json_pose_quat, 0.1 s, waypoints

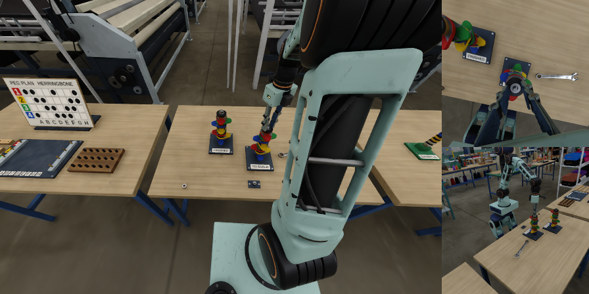R 488 -45 1093, 0 0 -100, 50 -86 0, 31. Base. Camera -5 139 1542, 62 3 -78, 5 -100 0
{"arm": {"position": [0.488, -0.045, 1.093], "rotation": [0.001, 0.965, 0.261, -0.002], "gripper": 0.031}, "base": [0.000, 0.000, 0.000]}

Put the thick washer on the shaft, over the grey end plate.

{"arm": {"position": [0.488, -0.045, 1.092], "rotation": [0.000, 0.965, 0.261, -0.002], "gripper": 0.043}}
